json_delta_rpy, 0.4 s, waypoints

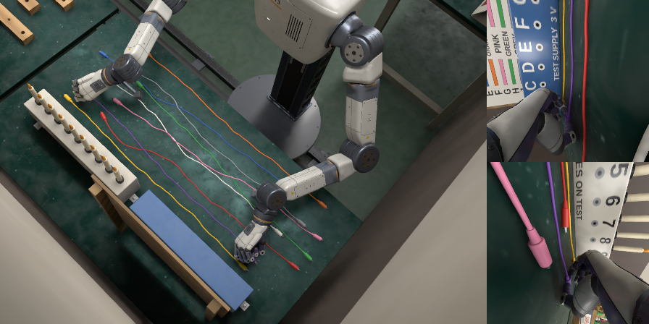R 626 -427 2, 9 -74 -67, 100 9 3, 2, tips 17 34 106, 18 59 108, 6 43 74, -10 40 66, -22 39 60. L 652 393 2, 30 68 -67, -92 38 -3, 2, tips 17 -34 106, 18 -59 108, 6 -43 74, -10 -40 66, -21 -39 59. Base. Camera 933 434 1490, -31 -18 -93, -68 73 9

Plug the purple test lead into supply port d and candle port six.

{"right": {"position": {"x": 0.0, "y": -0.2, "z": -3.2}, "rotation": {"roll": 0.0, "pitch": 0.5, "yaw": 0.0}, "grip": 0.00, "thumb": {"thumb_x": 1.1, "thumb_y": 5.7, "thumb_z": -3.3}, "index": {"index_x": 1.0, "index_y": -6.0, "index_z": -4.0}, "middle": {"middle_x": 0.0, "middle_y": 0.0, "middle_z": -4.3}, "ring": {"ring_x": 0.0, "ring_y": 0.0, "ring_z": -4.2}, "little": {"little_x": 1.2, "little_y": 0.0, "little_z": -3.4}}, "left": {"position": {"x": -0.3, "y": -1.3, "z": -2.6}, "rotation": {"roll": 0.0, "pitch": 0.2, "yaw": 0.0}, "grip": 0.00, "thumb": {"thumb_x": 1.8, "thumb_y": -7.8, "thumb_z": -3.2}, "index": {"index_x": 1.1, "index_y": 6.9, "index_z": -3.4}, "middle": {"middle_x": 0.1, "middle_y": 0.0, "middle_z": -5.4}, "ring": {"ring_x": 0.0, "ring_y": 0.0, "ring_z": -5.3}, "little": {"little_x": 1.0, "little_y": -1.0, "little_z": -4.3}}, "base": {"forward": 0.0, "left": 0.2, "turn_left": 0.0}}
